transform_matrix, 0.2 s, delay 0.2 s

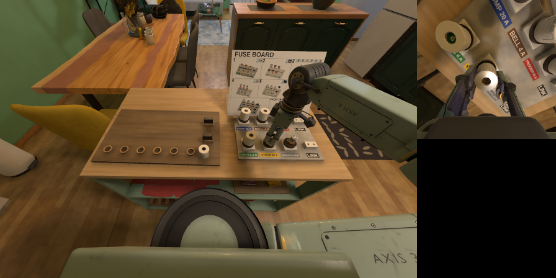R 579 -252 92, 1 0 -100, 80 -60 0, 41. Base. Head 1 53. Camera 230 1 537, 60 1 -80, 1 -100 0
matrix: 0.595 0.803 0.006 0.579 0.803 -0.595 0.004 -0.252 0.007 0.002 -1.000 0.092; gripper: 0.041
base: 0.000 0.000 0.000
head: 0.014 0.932

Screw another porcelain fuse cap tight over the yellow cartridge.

matrix: 0.575 0.818 -0.002 0.578 0.818 -0.575 -0.004 -0.253 -0.004 0.000 -1.000 0.092; gripper: 0.051
